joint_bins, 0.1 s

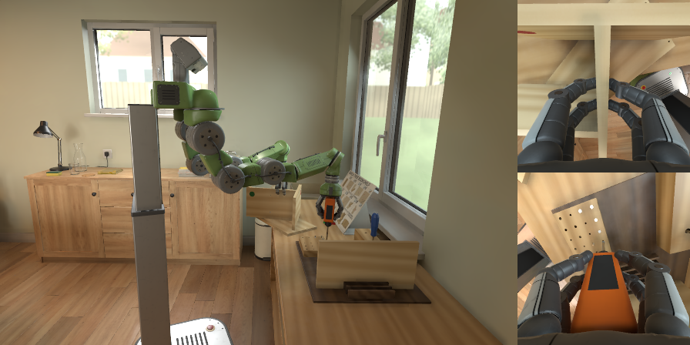R joints -5 28 54 20 47 -133 89, 622 -163 914, -5 -4 -100, 81 -58 -2, 29, tips 19 -22 145, 18 23 145, -18 26 146, -18 -25 146. L joints 8 13 59 37 52 -137 99, 592 267 907, 3 1 -100, -58 -82 -3, 7, tips 18 10 144, 18 -13 146, -18 -12 145, -18 11 144. Torso joints 683. Base. Camera -108 -1220 1362, 34 92 -20, 94 -35 1

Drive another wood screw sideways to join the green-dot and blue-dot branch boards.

128 128 130 126 129 126 129 29 128 128 128 128 128 128 128 128 128 128 128 128 128 126 137 128 132 121 133 0 128 128 128 128 128 128 128 128 128 128 128 128 128 128 128 128
